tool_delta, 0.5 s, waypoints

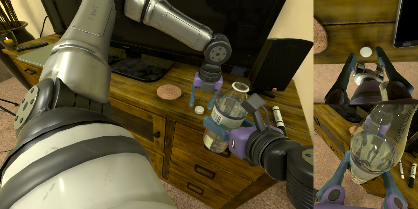R 172 285 243, -14 47 87, 99 0 16, 66. L 169 369 401, 0 100 0, 97 0 -26, 51. Camera 408, 0 68 73, 100 0 0

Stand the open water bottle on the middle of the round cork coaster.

R501500499500500500494 L488503300500500500507
